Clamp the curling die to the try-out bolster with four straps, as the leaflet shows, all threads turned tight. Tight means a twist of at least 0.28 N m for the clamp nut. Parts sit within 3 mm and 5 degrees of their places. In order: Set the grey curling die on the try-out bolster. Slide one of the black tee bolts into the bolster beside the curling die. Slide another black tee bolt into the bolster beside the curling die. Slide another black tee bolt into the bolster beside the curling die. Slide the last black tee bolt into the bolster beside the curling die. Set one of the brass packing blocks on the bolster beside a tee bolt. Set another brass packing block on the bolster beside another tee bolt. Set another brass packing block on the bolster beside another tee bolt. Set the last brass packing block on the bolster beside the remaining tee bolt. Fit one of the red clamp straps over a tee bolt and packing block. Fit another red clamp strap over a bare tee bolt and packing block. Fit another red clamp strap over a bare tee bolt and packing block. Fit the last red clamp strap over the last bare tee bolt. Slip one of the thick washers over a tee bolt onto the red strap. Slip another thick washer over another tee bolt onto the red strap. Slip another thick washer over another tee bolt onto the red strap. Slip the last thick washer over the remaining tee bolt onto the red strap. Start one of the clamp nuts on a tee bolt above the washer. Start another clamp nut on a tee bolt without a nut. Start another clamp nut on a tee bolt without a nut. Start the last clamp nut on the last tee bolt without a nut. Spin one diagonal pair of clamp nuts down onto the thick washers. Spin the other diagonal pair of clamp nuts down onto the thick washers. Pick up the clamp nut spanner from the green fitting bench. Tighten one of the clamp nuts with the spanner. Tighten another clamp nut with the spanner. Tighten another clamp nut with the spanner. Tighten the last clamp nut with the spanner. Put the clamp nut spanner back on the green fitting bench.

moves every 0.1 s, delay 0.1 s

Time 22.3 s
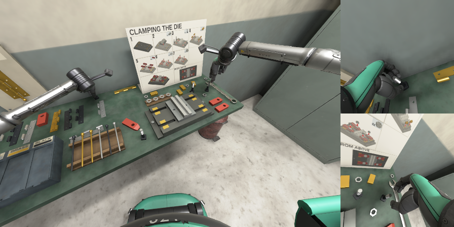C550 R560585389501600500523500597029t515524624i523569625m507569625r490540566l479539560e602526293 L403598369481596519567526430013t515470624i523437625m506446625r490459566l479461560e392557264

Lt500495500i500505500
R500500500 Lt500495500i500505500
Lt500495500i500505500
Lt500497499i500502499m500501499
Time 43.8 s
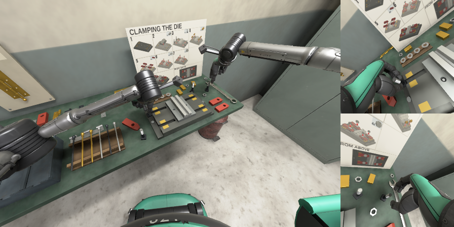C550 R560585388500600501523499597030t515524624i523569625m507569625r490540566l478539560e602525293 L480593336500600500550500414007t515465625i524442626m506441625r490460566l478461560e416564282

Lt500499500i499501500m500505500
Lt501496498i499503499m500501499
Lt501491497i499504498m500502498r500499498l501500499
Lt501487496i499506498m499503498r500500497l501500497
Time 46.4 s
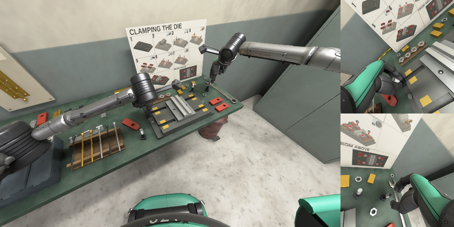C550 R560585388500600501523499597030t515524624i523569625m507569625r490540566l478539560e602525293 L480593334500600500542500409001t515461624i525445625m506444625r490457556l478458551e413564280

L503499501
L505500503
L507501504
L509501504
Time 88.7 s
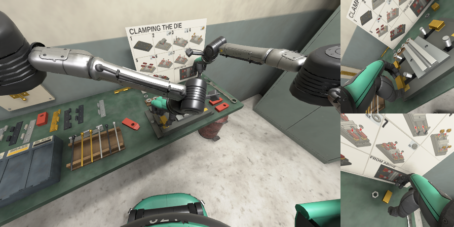C550 R541591403500600500488500599062t515508624i524585625m506585625r490540566l479539560e583530304 L499590321480598493546503411034t515480624i524430625m507430625r490457556l478458551e438518295

hold
L500499499
hold
L500500500500500499500
L499502500501500498500
L499505500501500498500
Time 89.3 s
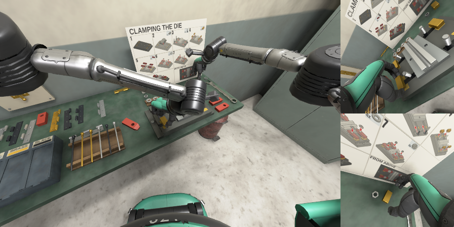C550 R541591403500600500488500599062t515508624i524585625m506585625r490540566l479539560e583530304 L499591321481598492546502411034t515480624i524430625m507430625r490457556l478458551e438519295

L499507499501500498500
L500506499501500498500
L500504500
hold
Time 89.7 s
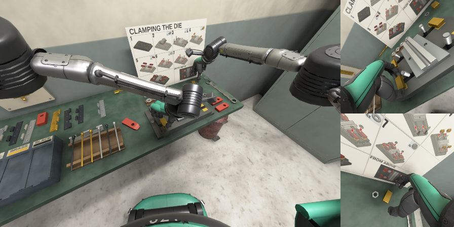C550 R541591403500600500488500599062t515508624i524585625m506585625r490540566l479539560e583530304 L499593321484598494547502412034t515480624i524430625m507430625r490457556l478458551e437520295

hold
R498504500t500501500i500499500m500499500 Lt502479495i499510497m499510497
R497509501t500505500i500495500m500495500 Lt501490499i500505499m500505499
R496515501 Lt500501500i500499500m501500500
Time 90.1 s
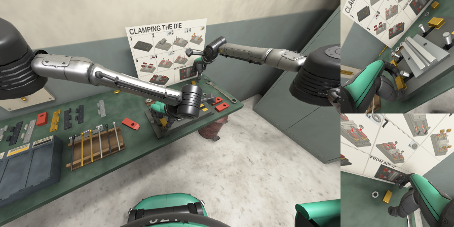C550 R541591403500600500488500599062t515508624i524585625m506585625r490540566l479539560e583531304 L499594321484598494547502412034t515480624i524430625m506430625r490457556l478458551e436520295

R496519501t500505500i500495500m500495500 L500498499t500501500m500499500
R497520501500501500500t500504500i500495500m500495500 L500493499t500501500i500498500m500498500
R498517500t500504500i500495500m500495500 L499487500t500501500i500498500m500498500
R499511500t500504500i500495500m500495500 L497481500500501499500t500503500i500496500m500496500
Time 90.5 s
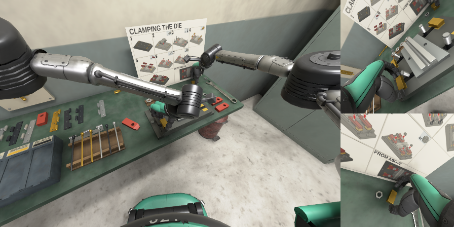C550 R539599404500600500488500599050t515514624i524579625m506579625r490540566l479539560e580534305 L499593320484598494546502411038t515482624i524428625m507429625r490457556l478458551e436520295

R500505500t500504500i500495500m500495500 L493478500500504499500t500506500i500491500m500491500r500502504l501502504e486485494
Rt500504500i500495500m500495500 L483481502500513498500t500505500l500501503
Rt500504500i500495500m500495500 L470488504501521497500t500503500i500495500r500502507l501502506
Rt500505500i500495500m500495500 L456499505500530495500r500500504l500501503
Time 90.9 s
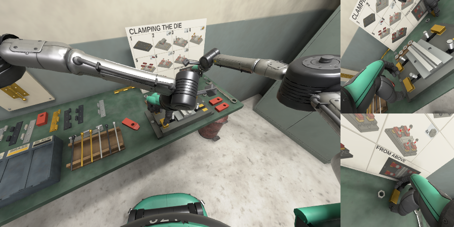C550 R539602404500600500488500599040t515518625i524573625m506572625r490540566l479539560e579536305 L495585321485599496539502408051t515487624i524421625m507421625r490459559l478460553e429515293

R499501500t499500500i500494500m500501500 L447506506500537493500r500500504l500500503e412508449
Rt500508499i500497499m500497499r500500499l500500499 L443511506499540493500l500500502e412516433
R499500499t501518496i499494498m500493497r500500497l500500497 L444512506498540493500r500500502e428521427
R500496499t503526493i499490497m500489496l501500497 L453512506498533494500t500499500r500500502e450520437
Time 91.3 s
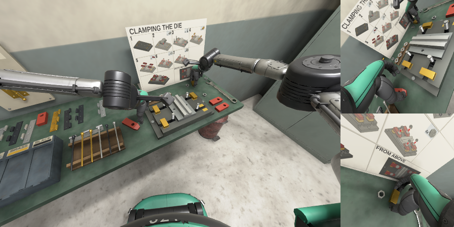C550 R539602404500600500489500599037t515518625i524570626m506571625r490540566l479539560e580536305 L475586324492600501490500400053t515488624i524419625m507419625r490459564l478460557e396518273

R501491498t503524494r500500497 L464512505499525496500l500500501e471515456
R501482493500498500500i499488497m499488496r500500497l501501497 L478510504499515498500r500501501
R502475484500496500500 L490507502500507499500
R502469471500494501500t502523494r500500497e533476485 L497503501l501500501
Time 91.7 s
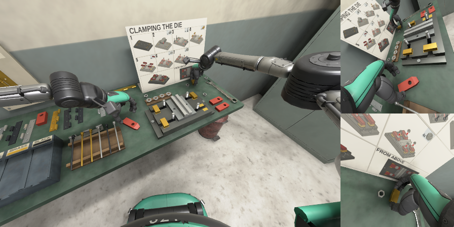C550 R539598402501600500488500599034t515521624i524570625m506570625r490540562l479539556e582533304 L460591326499600500454499411053t515487624i524419625m507419625r490459566l478460559e382523253

R502471458500493501500r500500497l500500498 L499501499500501500500
R502477448500491500500
R503486442499489500500r500501497l500500498
R503491440499488500500
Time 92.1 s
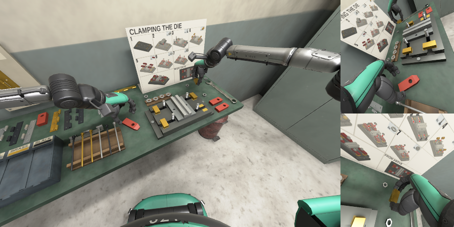C550 R540588387501600501478499597034t515521624i524570625m506570625r491540559l479540553e598525296 L459592326499600500452500412053t515487624i524419625m507419625r490460566l479460560e382524253

R503494438499488500500
R503498439499488500500i498488497r499501499l500501499
R502500443499489500500
R502505453499491500500e520502473
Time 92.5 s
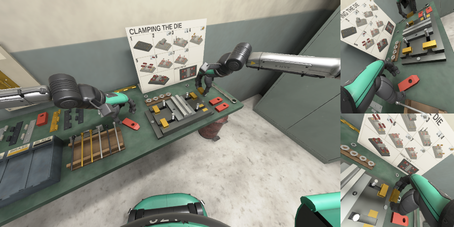C550 R542585361501600501462499592034t515521624i524570625m506570625r490541557l479540552e614525282 L459592326499600500452500412053t515487624i524419625m507419625r490460566l479460560e382524253

R501509465498493500500r500502499l500501499e513503481 L500500500
R501510479
R501510490499498500500
R500504497
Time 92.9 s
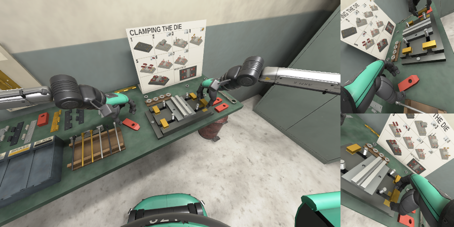C550 R542589346501600500453500588034t515521624i523570625m506570625r490543556l478542551e621527273 L459593326499600500452500412053t515487624i524419625m507419625r490460566l479460560e382524254

hold
hold
hold
R500502501499500500500
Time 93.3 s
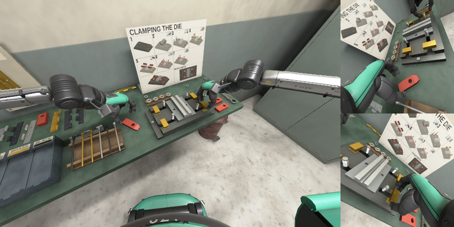C550 R543590345501600500452500588034t515521624i523570625m506570625r490543556l478542551e621528273 L459593326499600500452500412053t515487624i524419625m507419625r490460566l479460560e382524253

R500504501498500501500
R500507501498499501500
R501508501499499501500
R501506501
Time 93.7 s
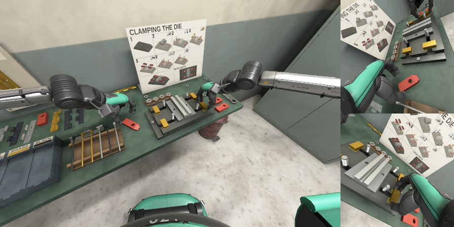C550 R543593346500600498451502587034t515521624i523570625m506570625r490543556l478542551e621528273 L459593326499600500452500412053t515487624i524419625m507419625r490460566l479460560e382524253

R500503500
hold
R500500500499500500500
R500500500
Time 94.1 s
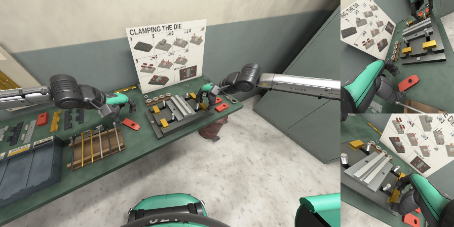C550 R543594346499600498451501587034t515521624i523570625m506570625r490543556l478542551e621529273 L459593326499600500452500412053t515487624i524419625m507419625r490460566l479460560e382524253

hold
Rt501518496i499491498m500491498 Lt500497500i500503500m500503500
Rt500506499i500497499m500497499 L501504499t500495500i500505500m500505500
Rt500499500i500501500m500501500 L502509499i500505500m500505500
Rt500499500 L504516498t500496500i500505500m500505500
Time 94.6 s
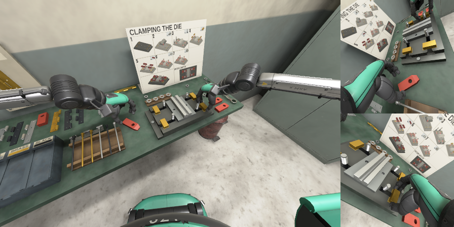C550 R543594346499600497451502587035t515520624i523570625m506570625r490543556l478542551e621528274 L459593326499600500452500412048t515485624i524422625m507422625r490460566l479460560e382525253

R500498500t500499500i500502500m500502500 L504520498t500496500i500505500m500505500
R500493500t500499500i500503500m500503500 L504520498t500496500i500505500m500505500
R500487500t500495500i500506500m500507500r500499501l500499501 L502516499t500496500i500505500m500505500
R500480499t500494500i500507500m500508500r500499502 L501510500t500496500i500505500m500505500
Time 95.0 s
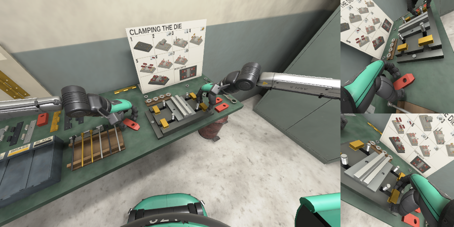C550 R543593346499600497451502587040t515518624i523573625m506572625r490543556l478542551e621528273 L461601325499600500452500412037t515480625i524428625m507428625r490460566l479460560e383527256

R500473499t500496500r500498506l500499504 L500505500t500496500i500505500m500505500
R500468498t500499500i500503500m501503500r500499504l501497505 Lt500495500i500505500m500505500
R500467497501500500500r500498506l501498506 L500500499t500495500i500503500m500505500
R501466495r500499505l500500503 Lt500495499i499503499m500502499
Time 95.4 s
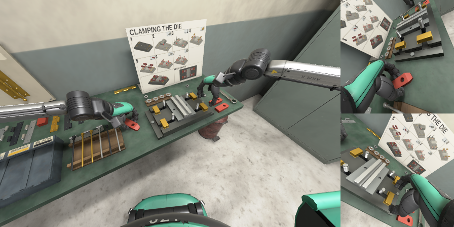C550 R543582345499600497451502587052t515513624i523579625m506580625r490541560l478540554e622526272 L461604326499600500452500412028t515476625i524433626m507433626r490460566l479460560e383528257

R501466494501500499500l500501503e502490494 Lt501484496i499508498m499507497r500500498l500500498e500501500
R501466493l501500502 Lt502474492i498512496m499511495r500500497
R501467493r500500501l501500501 Lt503471490i498514496m499513495l500500497
R501470494l501500501 L500496500t503471490i498515495m499514494r500500497
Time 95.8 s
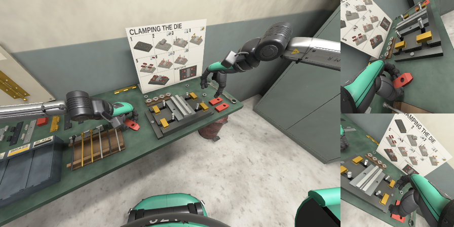C550 R543568343500600499451501587052t515513624i523580625m507580625r490540565l478539559e623523269 L461604325499600500452500412025t515475624i524435625m506435625r490460564l479460558e383528257

R501474495501500499500 L502491500r500500497l501500498
R501480497 L507481501500496500500l501499498
R500487497 L514473500500491500500r500500497l500499498
R500494498 L527466499500483500500
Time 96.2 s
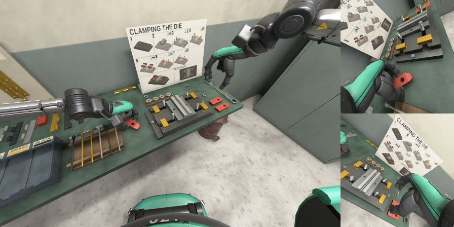C550 R544557341501600500451500587052t515513624i523580625m507580625r490540566l479539559e623521268 L462600325499600500454500411024t515474624i524435625m506435625r491460561l479460555e383527257

L539464498500475500500r499500497l500500498e526479537
L549467498500468500500e544474552
L555472499500464500500r500499498l500499498e562474559
L558478499500462500500e574480557
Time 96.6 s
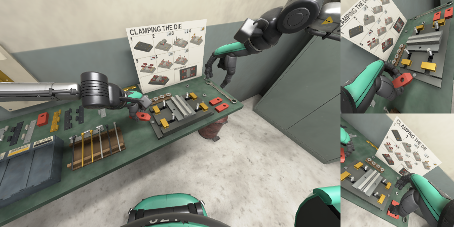C550 R544556340501600500451500587052t515513624i523580625m507580625r490540566l479539559e623520268 L477587325500600500485500401024t515474624i524435625m506435625r490460558l479459553e394520271

L556482498500464500500e579488547
R500499500 L547491497500470500500r499499499l500499499e570496533
L535499497500477500500e553499520
L520504498500486500500
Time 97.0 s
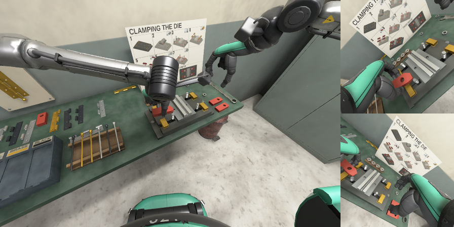C550 R544556340501600500451500587052t515513624i523580625m507580625r490540566l479539559e623520268 L499579324500600500535500406024t515474624i524435625m506435625r490459557l478458552e423514290

L509504500500494500500r500498499
L502504500
hold
hold
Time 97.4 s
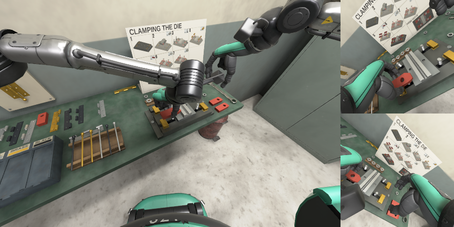C550 R544556340501600500451501587052t515513624i523580625m507580625r490540566l479539559e623520268 L505581324500600500547500412024t515474624i524435625m506435625r490457556l478458551e433515293

hold
L500500500500499500500
L499501500
L499502500500499501500
L499503500
